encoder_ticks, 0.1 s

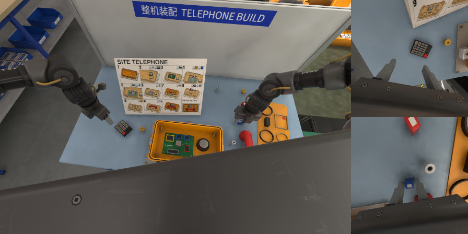R joints 71 54 -122 99 -44 -18 -32, 387 -407 822, 0 1 -100, -29 -96 -1, 29. L joints 79 36 -105 103 -70 -13 111, 471 260 931, 0 0 -100, -70 -72 0, 70. Torso joints 884. Base. Camera 112 -11 1559, 44 -8 -90, -17 -99 0
2852,2659,662,3176,1550,1846,1687,29,2944,2463,850,3216,1247,1895,3310,70,884,0,0,2048

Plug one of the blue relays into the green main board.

2852,2659,662,3176,1550,1846,1687,10,2944,2463,850,3216,1247,1895,3310,70,884,0,0,2048
